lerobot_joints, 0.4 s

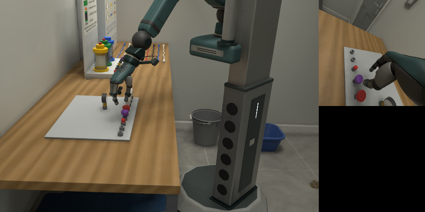R joints -89 53 86 4 0, 59 667 90, 0 -1 -100, 2 100 -1, 17, tips 15 25 124, 16 69 126, 6 44 74. Torso joints 727. Base. Camera -828 1379 518, 65 -67 -37, -71 -70 3
{"j1.pos": -88.8, "j2.pos": 53.4, "j3.pos": 85.8, "j4.pos": 4.3, "j5.pos": 0.0, "grip.pos": 17, "thumb_x.pos": 15.0, "thumb_y.pos": 24.8, "thumb_z.pos": 124.4, "index_x.pos": 15.5, "index_y.pos": 69.2, "index_z.pos": 125.7, "middle_x.pos": 6.4, "middle_y.pos": 43.7, "middle_z.pos": 74.4, "t1.pos": 727.4, "forward.pos": 0.0, "left.pos": 0.0, "turn_left.pos": 0.0}

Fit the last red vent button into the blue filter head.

{"j1.pos": -92.2, "j2.pos": 59.6, "j3.pos": 78.1, "j4.pos": 5.1, "j5.pos": 0.5, "grip.pos": 18, "thumb_x.pos": 15.0, "thumb_y.pos": 24.9, "thumb_z.pos": 124.4, "index_x.pos": 15.9, "index_y.pos": 69.3, "index_z.pos": 125.5, "middle_x.pos": 6.4, "middle_y.pos": 43.7, "middle_z.pos": 74.6, "t1.pos": 727.4, "forward.pos": 0.0, "left.pos": 0.0, "turn_left.pos": 0.0}
